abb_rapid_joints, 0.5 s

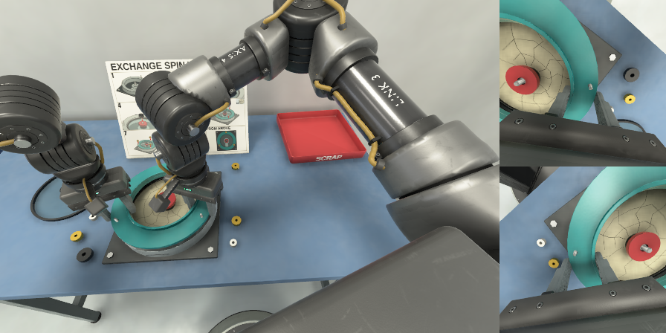R joints 108 3 -105 113 -70 12 58, 420 -27 72, -1 0 -100, 63 77 -1, 44. L joints 110 22 -113 111 -69 12 -2, 486 161 71, -1 0 -100, -1 100 0, 44. Torso joints 652. Base. Camera 124 -30 526, 62 -26 -75, -39 -92 0
T_ROB_R: MoveAbsJ [108.3,3.4,-105.2,112.8,-70.0,11.9,58.4], vmax, fine, tool0;
T_ROB_R: g_MoveTo 44.5;
T_ROB_L: MoveAbsJ [110.0,22.1,-112.9,111.2,-69.1,12.3,-1.9], vmax, fine, tool0;
T_ROB_L: g_MoveTo 44.5;
Set_torso [651.9];
Set_base [0.0,0.0,0.0];

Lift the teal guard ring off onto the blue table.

T_ROB_R: MoveAbsJ [112.4,4.1,-103.5,113.5,-70.3,16.1,59.0], vmax, fine, tool0;
T_ROB_R: g_MoveTo 34.5;
T_ROB_L: MoveAbsJ [113.7,22.6,-111.3,111.8,-70.7,16.1,-1.8], vmax, fine, tool0;
T_ROB_L: g_MoveTo 34.5;
